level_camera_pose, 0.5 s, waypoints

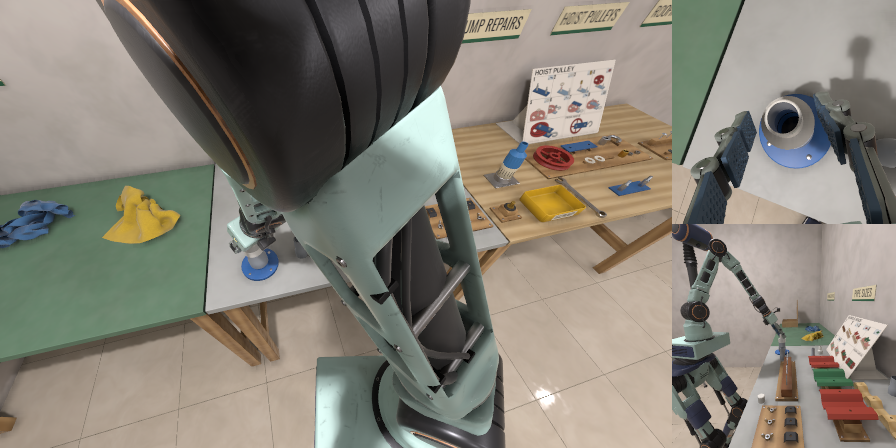R -227 553 394, -38 84 38, 70 -1 71, 60. Base. Camera 692, 0 78 63, 100 0 0
R443638349462584538570499571060 B500500500

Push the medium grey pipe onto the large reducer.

R447631345463585538571499571060
